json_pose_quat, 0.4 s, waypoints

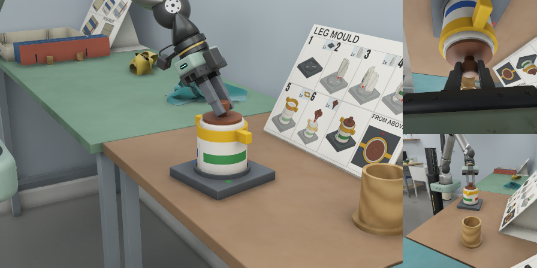R 507 -346 158, 27 -46 -84, 87 50 0, 27. Camera -90 -1341 510, 45 83 -33, 88 -48 -1
{"arm": {"position": [0.507, -0.346, 0.158], "rotation": [0.242, 0.481, 0.831, -0.139], "gripper": 0.027}}

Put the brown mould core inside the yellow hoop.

{"arm": {"position": [0.506, -0.347, 0.157], "gripper": 0.060}}
